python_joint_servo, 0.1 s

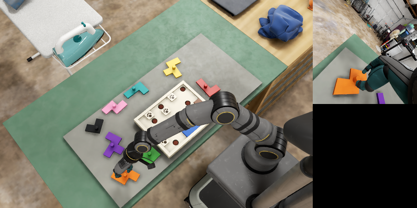R joints -28 43 27 88 3 21 -36, 377 452 57, 0 0 -100, 22 98 0, 14, tips 13 21 104, 12 58 105, 5 37 62. Torso joints 564. Base. Camera 4 559 1323, 36 -29 -89, -66 -75 -3
arm.servo_j([-0.495, 0.746, 0.477, 1.530, 0.059, 0.363, -0.633])
arm.gripper.move(0.014)
arm.move_thumb(0.013, 0.021, 0.104)
arm.move_index(0.012, 0.058, 0.105)
arm.move_middle(0.005, 0.037, 0.062)
torso.move(0.564)
base.move(0.000, 0.000, 0.000)

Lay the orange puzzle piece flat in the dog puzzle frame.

arm.servo_j([-0.492, 0.770, 0.478, 1.538, 0.056, 0.336, -0.643])
arm.move_middle(0.005, 0.036, 0.062)
